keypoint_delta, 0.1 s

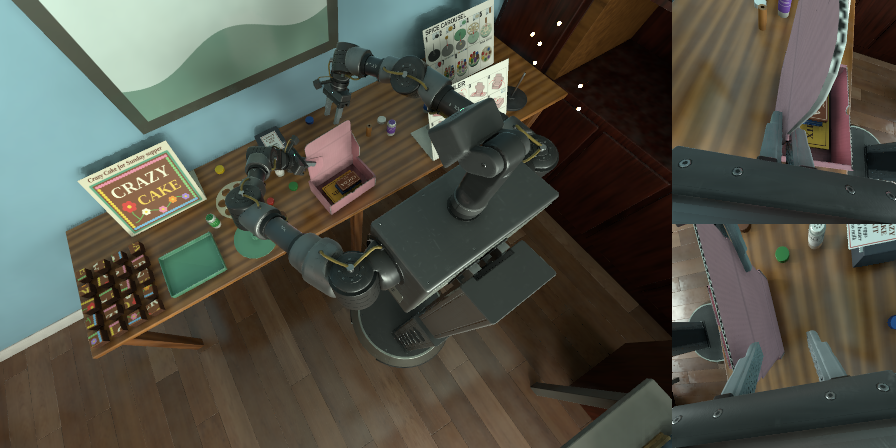R -71 921 871, -26 93 -25, -57 6 82, 53. L -160 1026 733, 60 69 40, 56 0 -83, 6. Base. Camera 1219, -5 91 41, 100 6 0

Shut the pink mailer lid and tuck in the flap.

R468498467505501499500501506 L500500500497500505503500495 B500500500
